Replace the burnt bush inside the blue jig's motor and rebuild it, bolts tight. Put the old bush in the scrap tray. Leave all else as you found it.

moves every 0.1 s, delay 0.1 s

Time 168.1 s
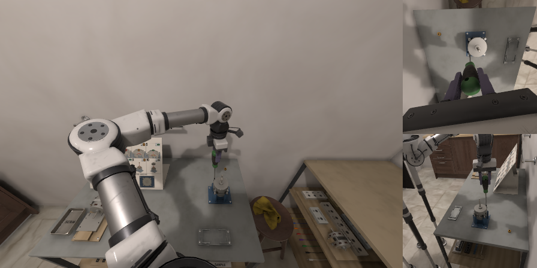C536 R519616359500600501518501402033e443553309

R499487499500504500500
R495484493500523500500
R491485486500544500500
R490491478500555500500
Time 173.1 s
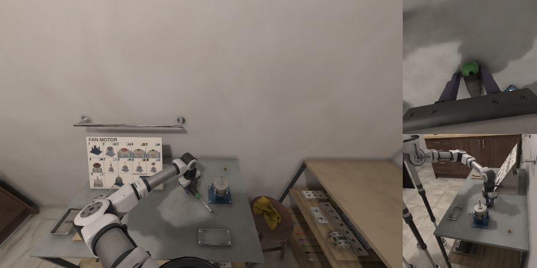C536 R487680359500600501573500568046e425612291

R508453499500495500540
R517458497500490500536
R530466495500483500500
R541472493499478500500
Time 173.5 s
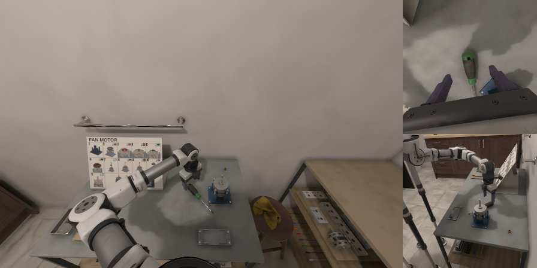C536 R490663358500600501568499573088e425606294

R547476492499475500500
R549478491500473500500e526500529
R552478491500471500500e526485531
R553480491500471500500e528477532
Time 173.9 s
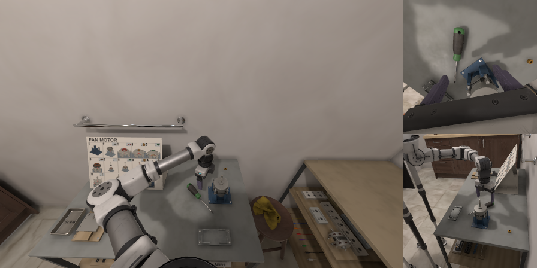C536 R509652355500600501538499592096e433604305

R542489493500476500500e526487525
R528501495500484500500
R513504498500492499500
hold
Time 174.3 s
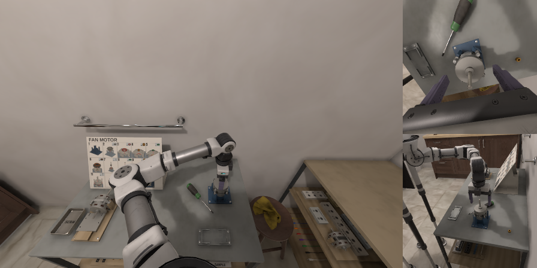C536 R526647351500600501506499600096e443598315

hold
R500509500500500500500
R500517499
R500521499
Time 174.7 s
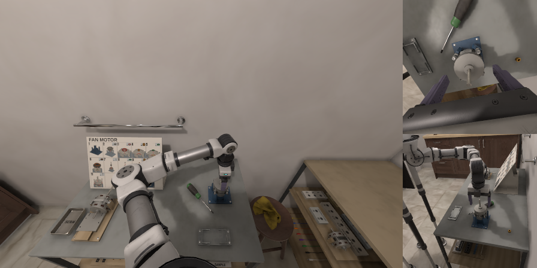C536 R527648351500600501503499600096e444599315

R500518500
R500513500
R500507500
R500503500
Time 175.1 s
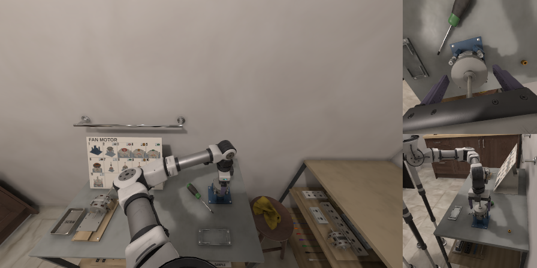C536 R527656351500600501503499600096e444603315

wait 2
R500500500500500500460
R500500500500500500460
R500500500500500500460
hold
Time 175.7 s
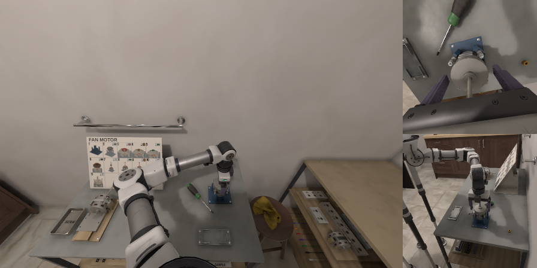C536 R527657351500600501503499600096e444603314

R500500500500500500460
R500500500500500500460
R500500500500500500490
R500500500500500500490
R500498500500500500490
R500494500
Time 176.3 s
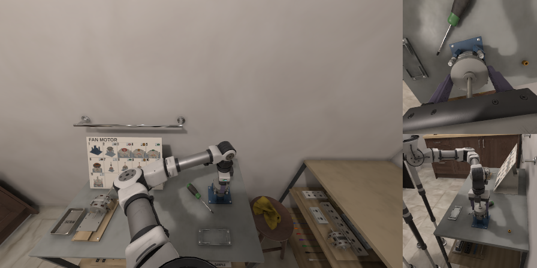C536 R527657351500600501503499600074e444603314

R500491500
R500491500
R500493500
hold
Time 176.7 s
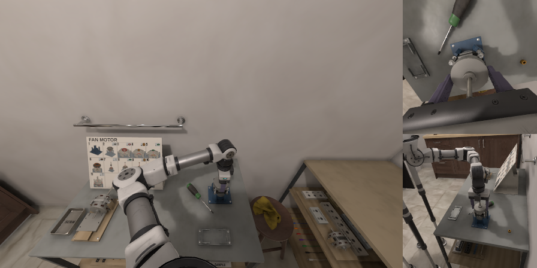C536 R527654351500600501503499600074e444601315

hold
R500499500
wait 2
R500477500
R500455500
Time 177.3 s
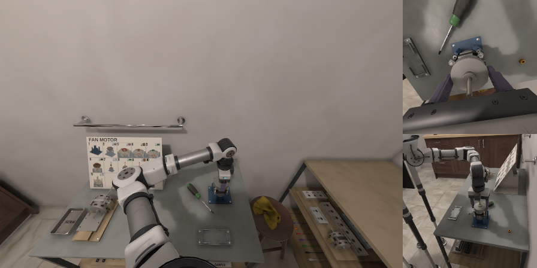C536 R527653351500600501503499600074e444601315

R500444499e500459505
R498448499e498457503
R490462502e494470497
R480482504e488479490
